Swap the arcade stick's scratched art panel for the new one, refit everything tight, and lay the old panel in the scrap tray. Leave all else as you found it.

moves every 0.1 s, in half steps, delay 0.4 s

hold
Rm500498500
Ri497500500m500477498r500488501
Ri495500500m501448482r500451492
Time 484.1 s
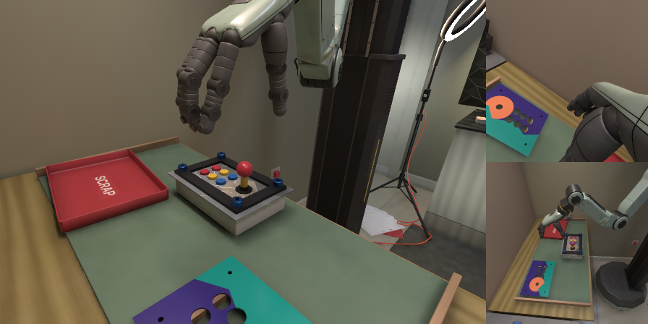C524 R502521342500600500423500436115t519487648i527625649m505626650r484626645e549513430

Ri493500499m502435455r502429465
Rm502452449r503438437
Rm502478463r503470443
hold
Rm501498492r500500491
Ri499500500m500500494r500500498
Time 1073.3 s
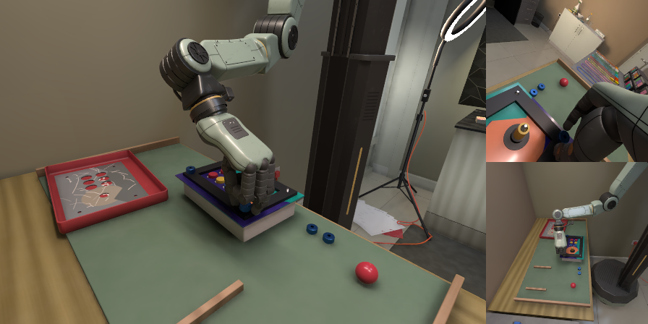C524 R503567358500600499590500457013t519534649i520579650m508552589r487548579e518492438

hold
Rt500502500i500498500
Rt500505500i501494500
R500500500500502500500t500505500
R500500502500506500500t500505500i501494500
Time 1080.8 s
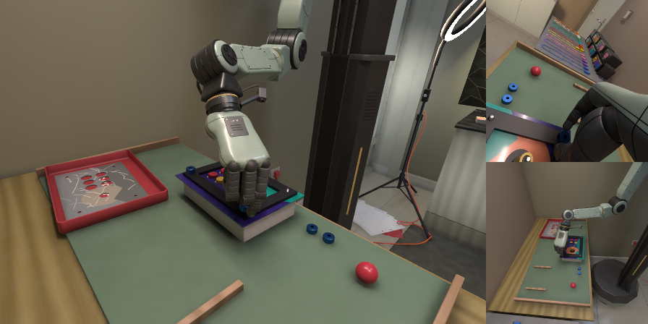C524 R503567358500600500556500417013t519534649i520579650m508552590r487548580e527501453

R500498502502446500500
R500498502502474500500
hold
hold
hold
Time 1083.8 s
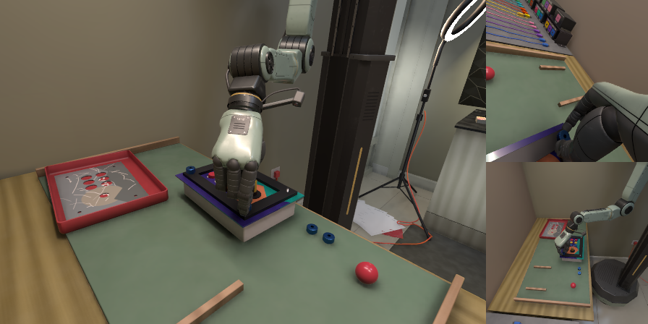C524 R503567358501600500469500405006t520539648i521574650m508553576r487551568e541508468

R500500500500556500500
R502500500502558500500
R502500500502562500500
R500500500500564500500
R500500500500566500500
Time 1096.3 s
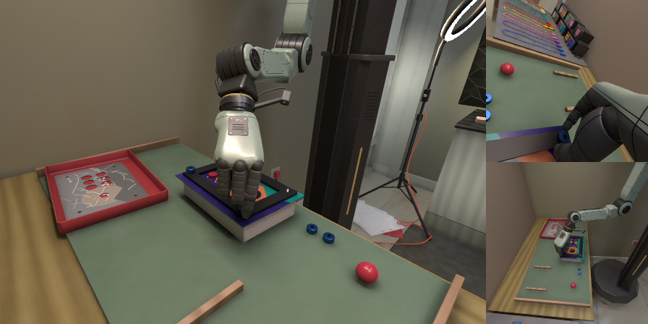C524 R503567358500600500512500401014t519533649i521579650m508553589r487548580e535506462

R498500500502424500500
R498500500502422500500
R500500500502426498500
R500498500502438500500
R500498502502464500500
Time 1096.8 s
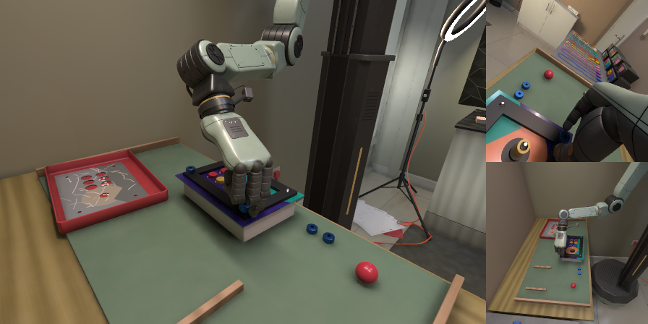C524 R504567358499600500569500427014t519533649i521579650m508553589r487548580e523498447

hold
R500500502500498500500
hold
R500500500
Rt500502500i500497500
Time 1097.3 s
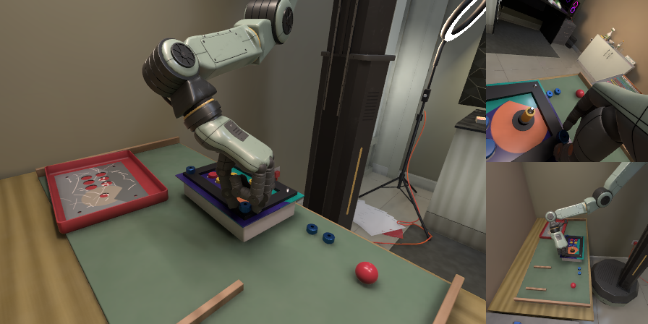C524 R503567358500600500596500472014t519533649i521579650m508553589r487548580e515487433

Rt500505500i500494500
R500500500500502500500t500505500
R500500500500504500500t500505500i501494500
R500500500500504500500t500502499i500496499
R500500500500508500500t500506498i501492497m500500499r500500498
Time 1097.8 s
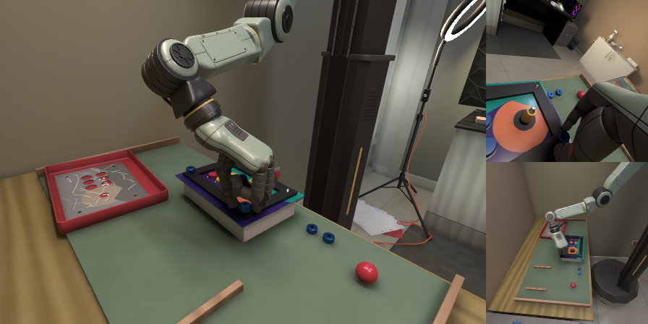C524 R503567358500600500596500472011t519535649i521577650m508553589r487548580e515487432

R500500500500514500500t501511497i502488496m500500496r500500496
R498500500500522500500t502513496i502487496
R498500502500530500500m500500496r500500496
R498498502500540500500m500500496r500500497
R500500500500550500500t501508498i501491497m500500496r500500497
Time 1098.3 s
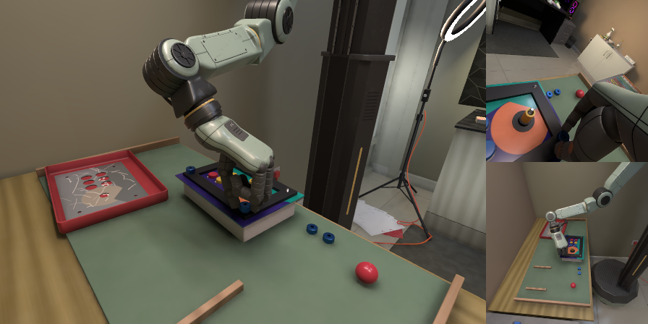C524 R504567358500600500594500467007t519537649i521574650m508553589r487549579e516489435

R500500500500558502500t502509498i502489497m500500496r500500497
R500498502500564502500t501508498i501491497m500500496r500501497
R500500502498566500500t501509498i501490497r500501497
R500500500498566500500t502511497i502488496m500500497r500501497
R500500500500564502500t502512497i502487496m500500497r500501497
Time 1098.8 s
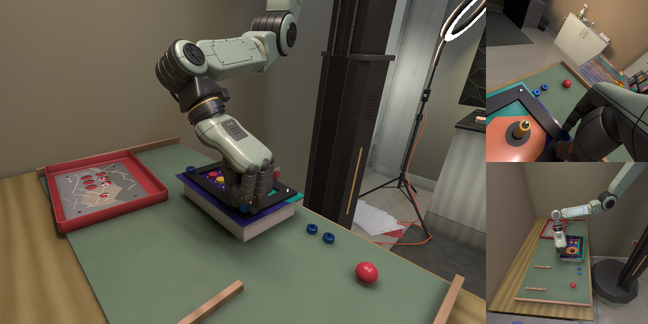C524 R503567358500600501571500430007t519538648i521574650m508553582r487549573e523498447

R500500502500562502500m500501497
R500500502500560500500r500502499
R500500500500556500500
R500500502500554502500
R500500502500552502500
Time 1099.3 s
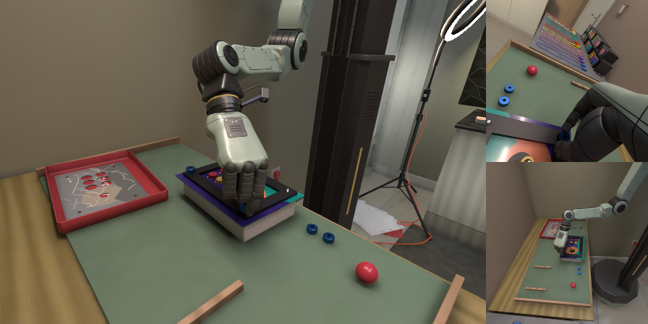C524 R503567358500600500516500401007t519538648i521574650m508553577r487550568e535506462

R500500500500550502500
R500500500500550502500
R500500502500552502500
R500500500500554500500
R500500500500554500500
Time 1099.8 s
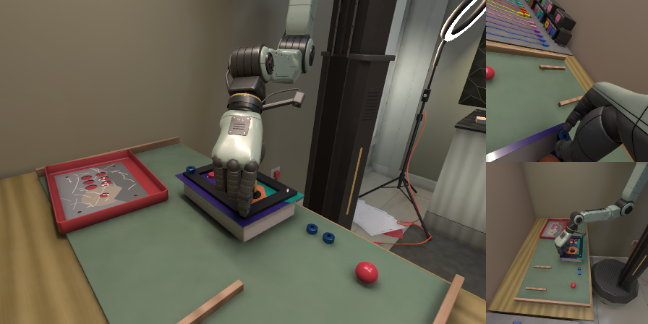C524 R503567358501600500469500405007t519538648i521574650m508554576r487552568e541508468

R500498500500554500500
R500500500502558500500
R500500500502562500500
R500500500500564500500
R500500500500564500500
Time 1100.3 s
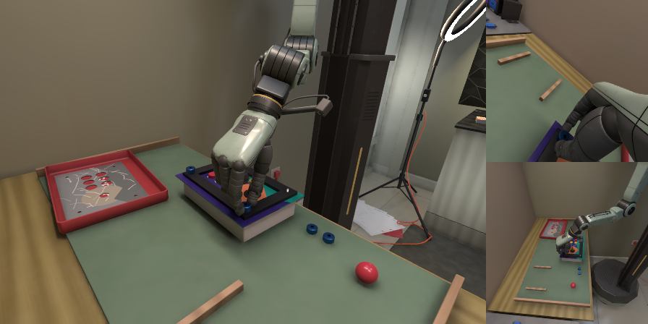C524 R503567358500600499427500432007t520538648i521573650m508554576r487552568e543507465

R500498500502566500500
R500498500502566500500
R500500500502566500500
R500498500502566500500
R500498500502566500500
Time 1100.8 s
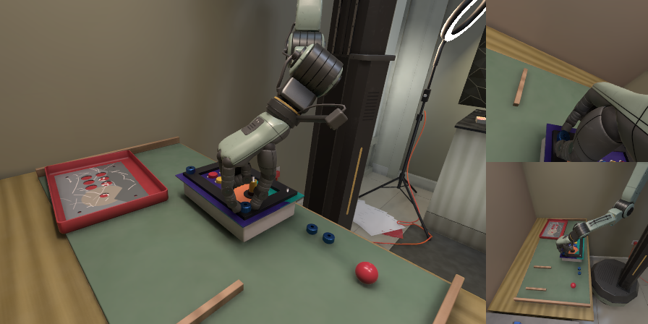C524 R503567358500600499400500493007t520538648i521573650m508554576r487552568e544503450

R500500500500560500500
R500500500500548500500
R500498502502532498500t502510497i501490497
R500498502502516498500t502506498i501494498r500500499
Rt501505499i500495499m500500501r499500500
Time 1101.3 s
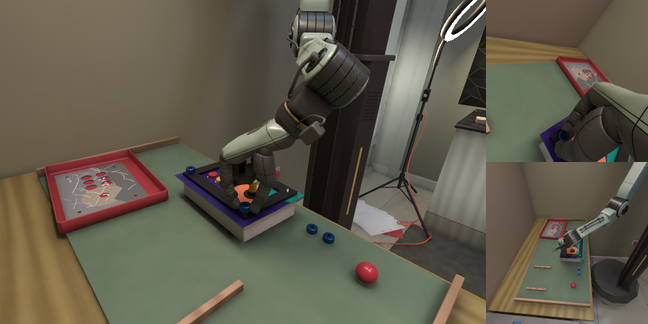C524 R503567358499600500415500552007t519538648i521573650m508554576r487552568e542491429

Ri501495499m500500502r500499501
Rr500499502
R500500500500498500500t501503499i501497499m500500501r500500501
R500500500500496500500t500501500i500499500m500500499r500501499
R500500500498492500500t500499500i499500500
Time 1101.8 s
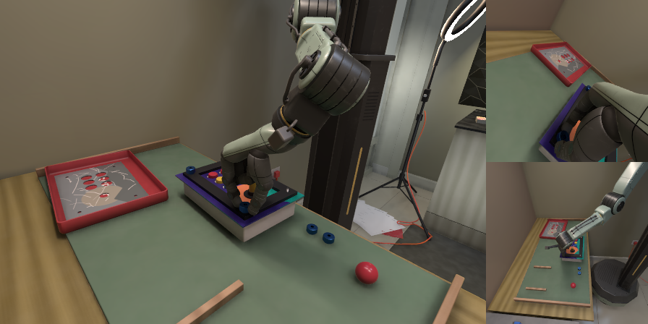C524 R503567358500600500424500565008t520537648i521574650m508554576r486552567e540487423

R500500500498484500500i500501500
R500500500500470500500t500499500i500501500
R500500500500452500500t500499500i500501500
R500500500500436500500t500498500i499503500
R500500502500424500500
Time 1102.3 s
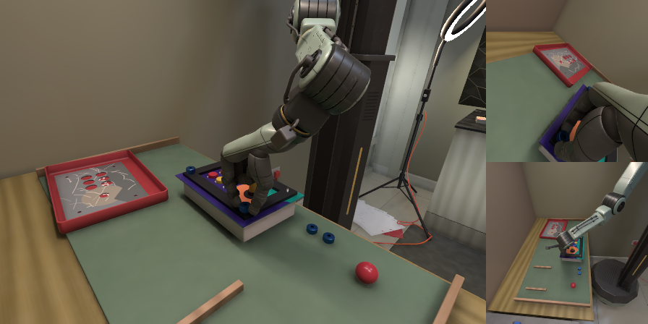C524 R503567358500600500421500561010t520536649i521574650m508554577r486552568e541489426

R500500502498420500500m500500501r500499501
R500500502498424500500m500501504r500498505
R500500500498428500500i500501500m500498508r500497508
R500502500498432500500m500499505r500497508
R500502500498436500500m500497506r500499506
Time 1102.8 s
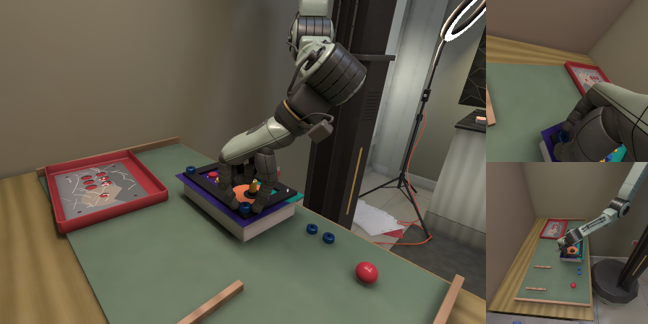C524 R503567358500600501400500509013t520534649i520578650m508554576r486552568e544501446

R500500500498440500500m500499505r500500504
R500500500498444500500
R500500500498446498500r500500502
R500500500498448498500m500501502
R498500500498448500500
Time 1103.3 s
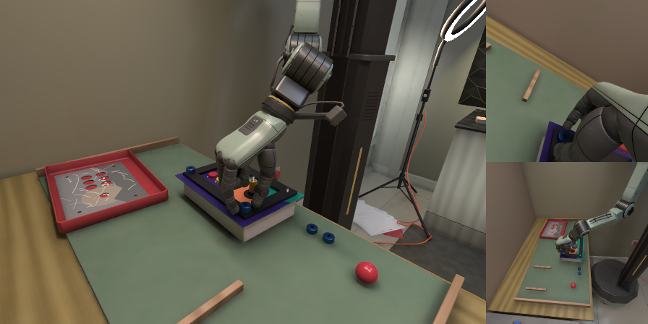C524 R503567358500600501416500445013t520534649i520579650m508551584r487548577e543507463

R498500500500448500500
R500500500500448498500m499501501
R500500500500448498500
R500500500500448500500
R498500500500448500500
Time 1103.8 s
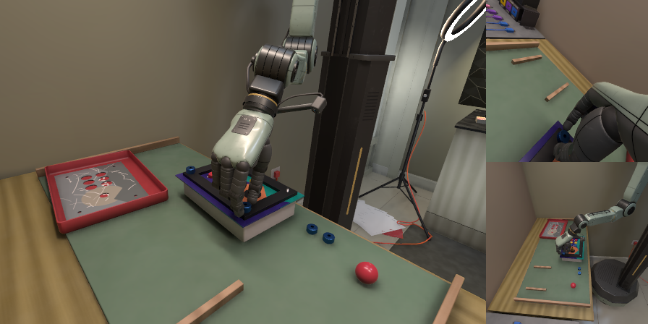C524 R503567358499600500455500411013t520534649i520579650m508552589r487548580e541508468

R498500500500448500500
R500500500500446498500
R500500500500440498500
R498500500500436500500
R498500500500434500500
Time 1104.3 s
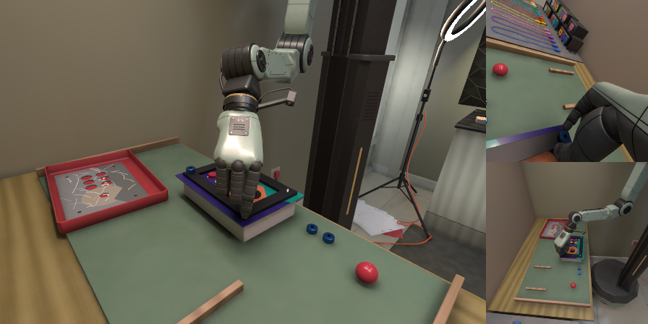C524 R503567358499600500503500400013t520534649i521579650m508553589r487548580e536506464

R500500500502428500500
R500500500502422500500
R498500500502422498500
R498500500502428498500
R500500502502442500500
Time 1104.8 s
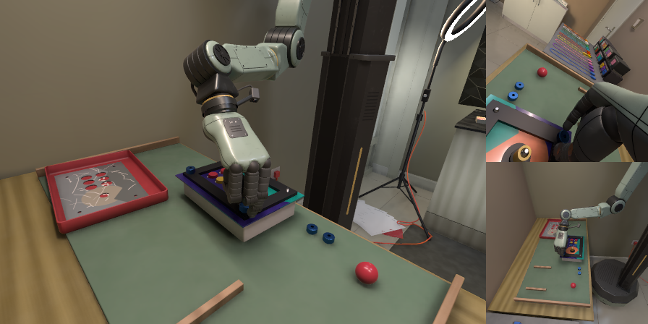C524 R503567358499600499560500420013t520534649i521579650m508553589r487549580e525500450

R500498502502470500500
hold
hold
hold
Rt499502500i500496500
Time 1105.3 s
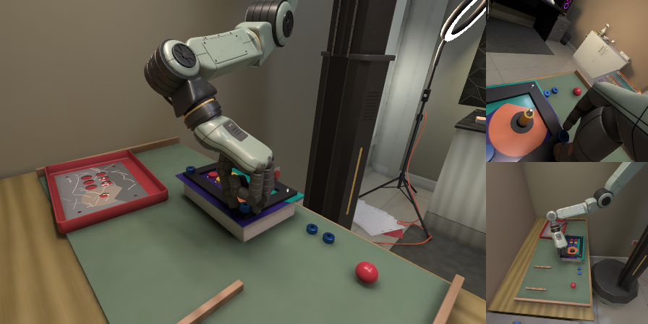C524 R503567358500600500596500472013t520534649i521579650m508553589r487549580e515487433

Rt499505500i500494500
R502502500500502502500i501493500
R502500500500504502500t500505500
R500500502500508500500t501502499i501496499
R498500502500514498500t501507498i501491497m500500498r500500498
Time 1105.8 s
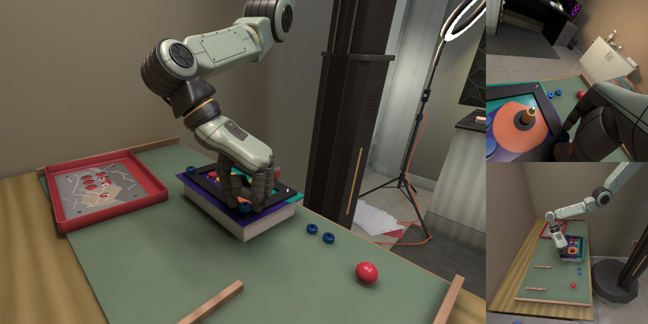C524 R503567358500600500596500472012t520534649i521578651m508553589r487549580e515487432

R500500500500522500500t502512497i502487496m501500496r500500496
R500500500500530500500t501511497
R498500502500540500500t501510497i501490497m500500496r500500496
R498500502500550500500t502508498i501493498m500500496r500500497
R500500500498558502500i501492497m500500496r500500497
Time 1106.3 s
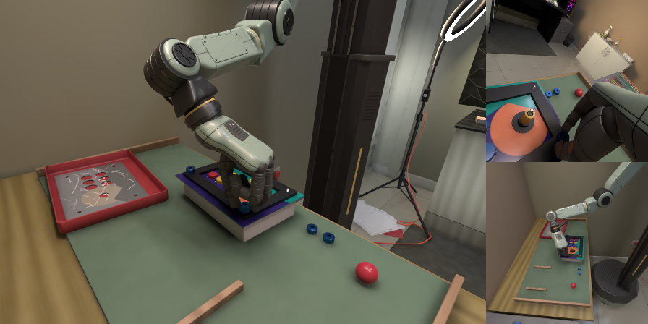C524 R504567358500600500593500463007t519537649i521574651m508553589r487549579e517490436

R500500500498564502500t503509498i501490497m500500496r500501497
R500500502500566500500t503510498i501489497m500500496r500501497
R500500502500566500500t503512497i502488497r500501497
R500500500498564502500i502486496m500500497r500501497
R500500500498562502500m500500497r500501497
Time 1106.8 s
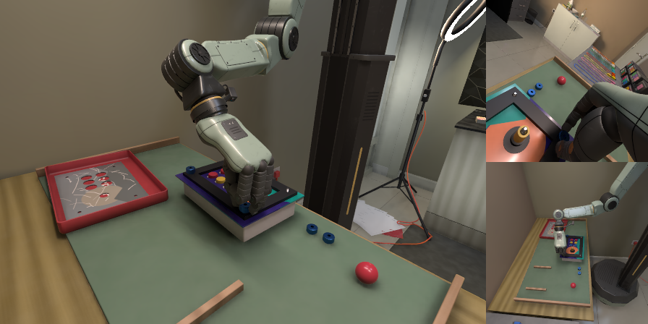C524 R504567358500600500562500421006t518538648i521573650m508553582r487549573e526500451

R500500502500560500500m500501497r500501498
R500500502500556500500r500501498
R500500500500554502500
R500500502500552502500
R500500502500552502500
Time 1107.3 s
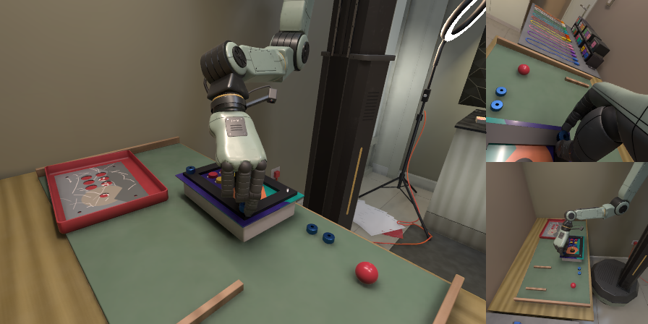C524 R503567358501600500505500400006t519539648i521574650m508553577r486551568e536506464

R500500500500552502500
R500500500500552500500
R500500502500552500500
R500500502502554500500
R500500500502556500500
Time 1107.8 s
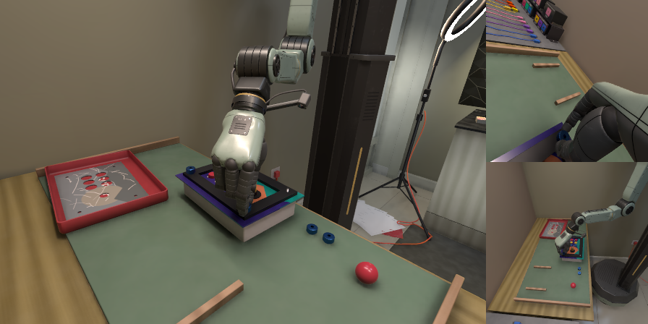C524 R503567358500600500455500411007t519538649i521573650m508554576r486551567e542508468

R500500500500558500500
R500500502500562502500
R500500502502564500500
R500500500502566500500
R500500500502566500500t504512496i502488496
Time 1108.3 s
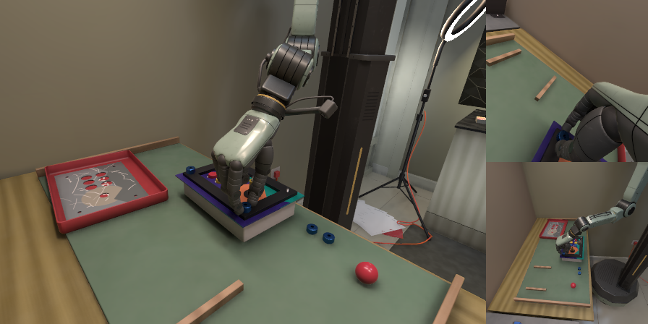C524 R503567358501600500419500441007t519538649i521573650m508554576r486551567e544507463

R502500500502560500500
R502500500500548500500
R500498502500530500500t507511498i501489497
Rt508512497i501488496
R500498500502504500500
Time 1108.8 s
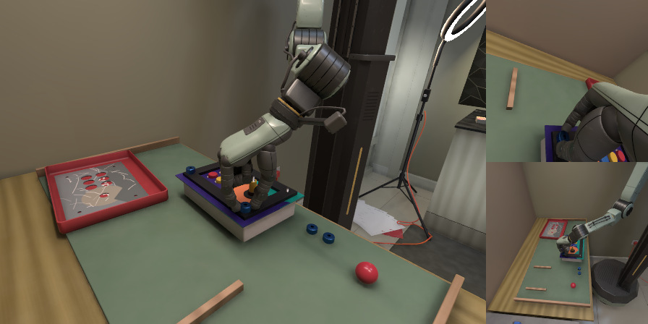C524 R503567358500600500400500499007t517538648i521573650m508554576r486551567e544501446

Rt508513497
Ri501489497
hold
R502500502500504500500
R502500502500510500500
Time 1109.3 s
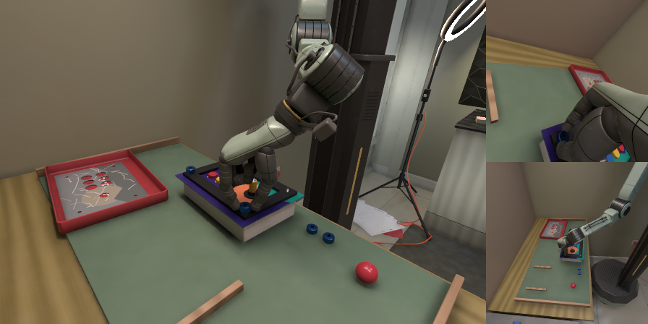C524 R503567358500600500402500518007t517537648i521572650m508554576r486551567e544499441

R500500500500514500500
R500500498500518500500
R500500498500522498500
R500500498500524498500t509513496
R500500498500526500500
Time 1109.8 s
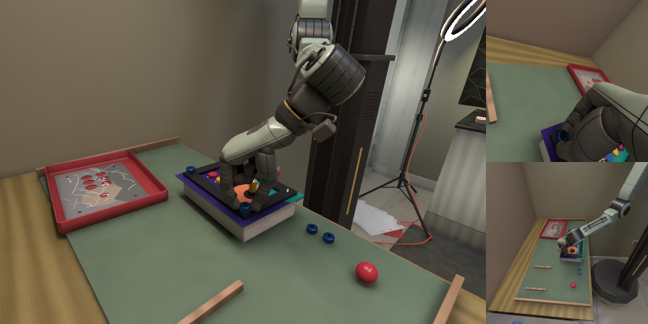C524 R503567358500600500403500523007t517538648i521573650m508554576r486551567e544498440

R500500498500524500500
R500500498500520500500
R500500500500514500500t504512497
R500500500500508500500
hold
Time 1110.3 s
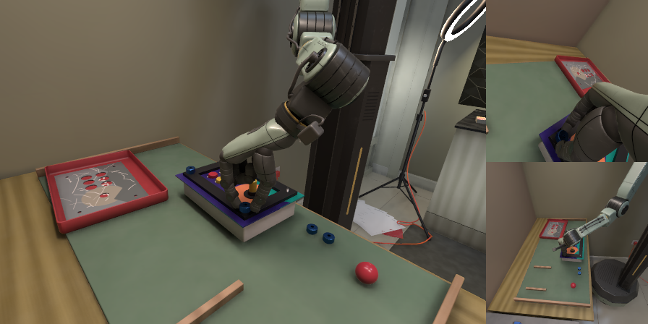C524 R504567358500600500409500542006t521538648i521573650m508554576r486551567e543493432

hold
Rt504510497i501491497
Rt501503499i500497499
Rt500499500i500501500
hold
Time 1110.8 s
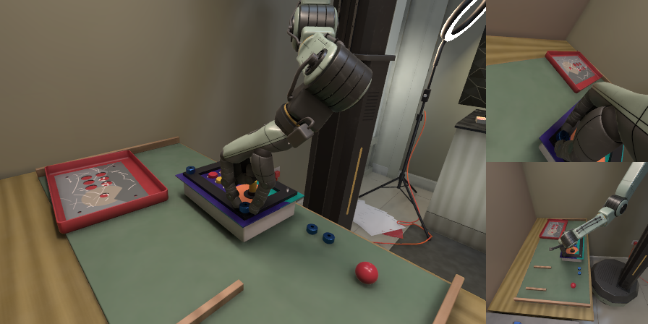C524 R503567358500600500413500550009t519537648i521574650m508554576r486551567e542492430

Rt501499500i500501500
Rt501499500i500501500
Rt501497500i500503500
Rt500493500i499508499m500499503r500499504
Rt500491500i498513499m500500505r500498506
Rt499489500i498514499m500499509r500499506
Ri499507500m500498509r500499507
Rt500496500m500499508r500499506
R500498500r500499506
hold
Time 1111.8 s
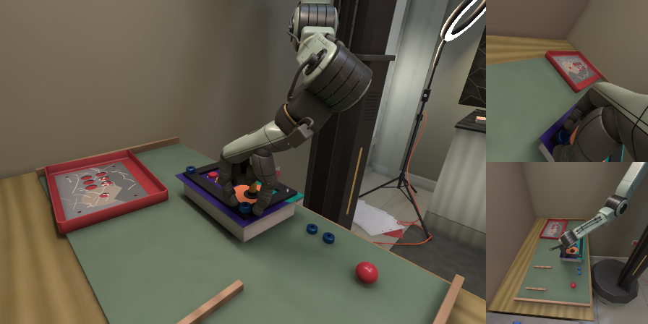C524 R504567358500600500414500550024t520527648i519587649m508553581r487550572e542492430

R500494500m500500501
R500482500
R500474502
R502478502500498498500
R510486500500492500500
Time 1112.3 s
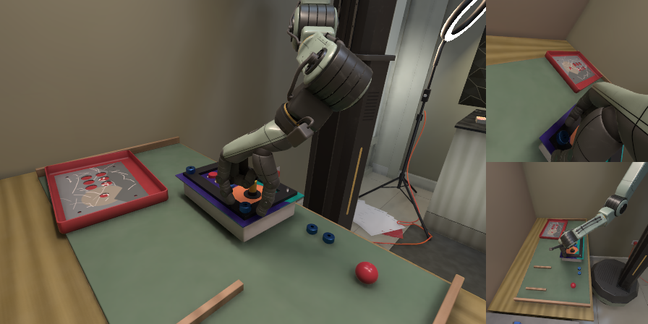C524 R503566358500600500414500550029t520523648i519589650m508552589r487549580e542492430

R540490499500476500500
R572490497500458500500
R592492497500440500500
R602498496500426500500
R604506496500418500500
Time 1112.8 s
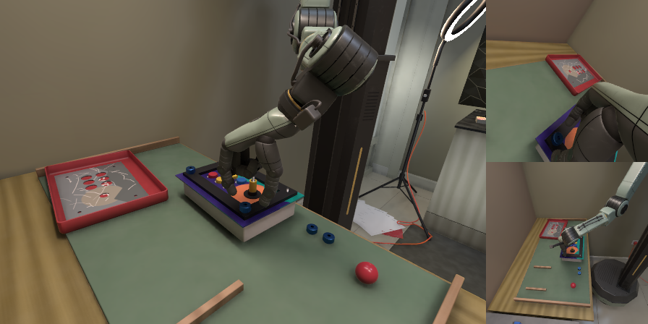C524 R508561357500600500409500542029t520523648i519589650m508552589r487549580e544495434

R598514494500418500500
R580530495500430498500
R562544496498442498500
R540550499498454498500
R522550499498466498500
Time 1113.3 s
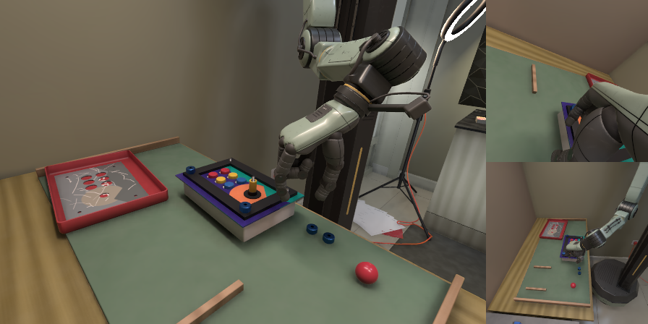C524 R535561356499600501403500474029t520523648i519589650m508552589r487549580e553504454

R508542500498476498500
R500530500498484498500
R498516500
hold
R500502500500500500500
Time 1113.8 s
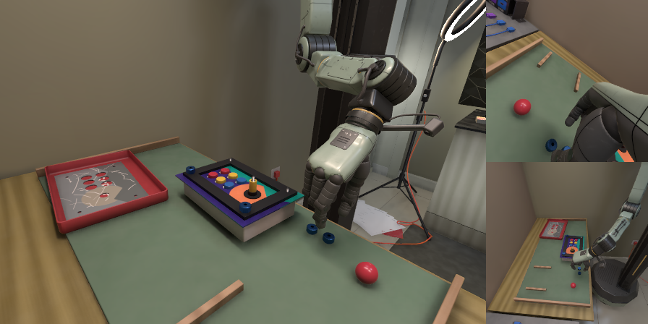C524 R545574356500600500423500437029t520523648i519589650m508552589r487549580e553507463

hold
hold
R498498498
R494498498 B498500500
R492500498 B495500500
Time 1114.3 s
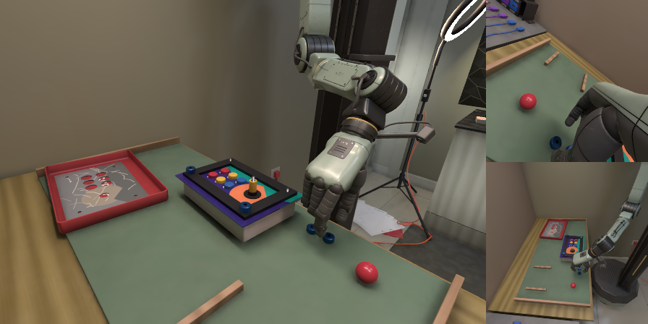C524 R545576356500600500424500435029t520523648i519589650m508552589r487549580e553507463

R490500496 B493500500
R486500497 B492500500
R482500497 B491500500
R478500495 B489500500
R476500493 B488500500
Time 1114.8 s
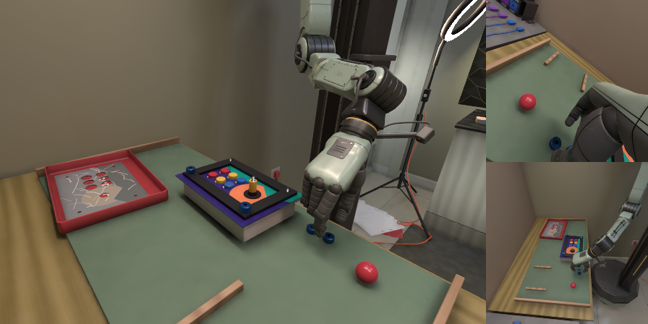C524 R545576356500600500424500435029t520523648i519589650m508552589r487549580e554507463

R476500493 B487500500
R476498493 B486500500
R472498493 B485500500
R470500493 B485500500
R470500491 B484500500
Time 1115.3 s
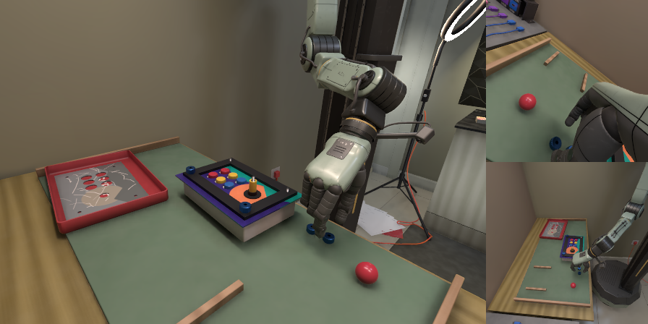C524 R545576356500600500424500435029t520523648i519589650m508552589r487549580e558507464

R470500491 B484500500
R472498493 B484500500
R472500493 B485500500
R472500493 B485500500
R472500493 B486500500
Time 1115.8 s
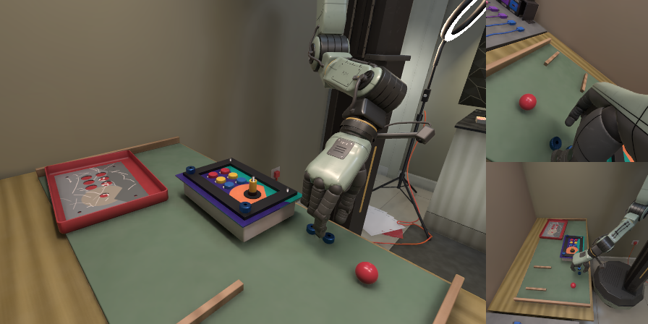C524 R545576356500600500424500435029t520523648i519589650m508552589r487549580e565506464

R474498493 B487500500
R476498493 B488500500
R480500493 B489500500
R484502495 B490500500
R484500497 B492500500
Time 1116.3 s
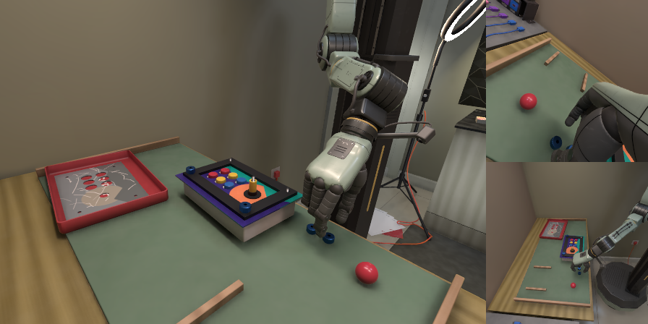C524 R545576356500600500424500435029t520523648i519589650m508552589r487549580e571505464

R486498499 B494500500
R490500498 B496500500
B497500500
R498500498
hold
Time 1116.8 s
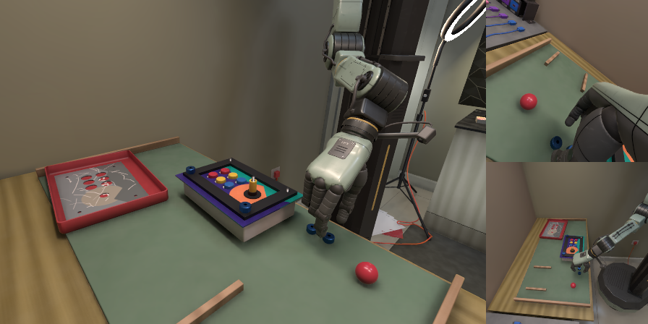C524 R545576356500600500424500435029t520523648i519589650m508552589r487549580e574505464

hold
hold
R500510502t500503500i500497500
R500520502t500504500i500496500
R500526502t500504500
R498524502t500504500i501496500
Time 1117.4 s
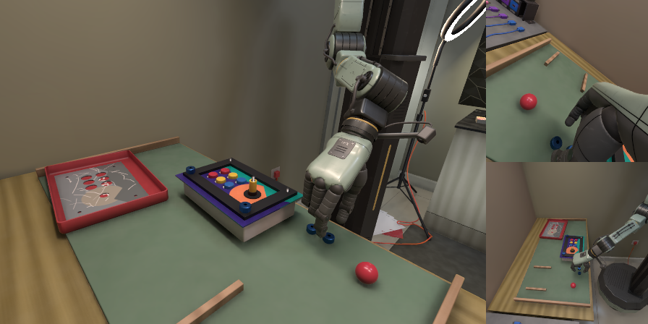C524 R545576356500600500424500435029t520523648i519589650m508552589r487549580e575505463

R498520502t500503500i501496500
R500512500t499503500i500496500
Rt500503500i500496500
R500502502t500503500i500496500
R500502502t500504500i500496500
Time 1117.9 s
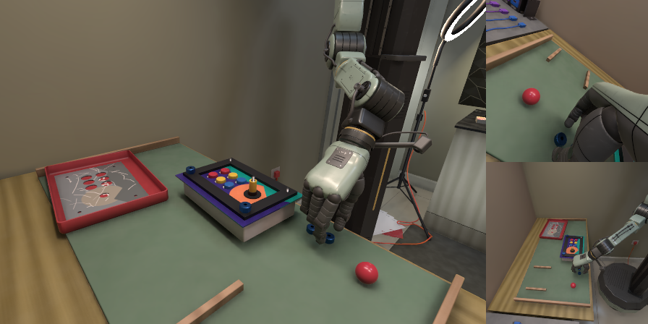C524 R545582356500600500424500435021t520528648i520584650m508552589r487549580e574504462

Rt500504500i500496500
Rt500504500i501496500
Rt500504500i501496500
Rt500504500i501496500
Ri500496500
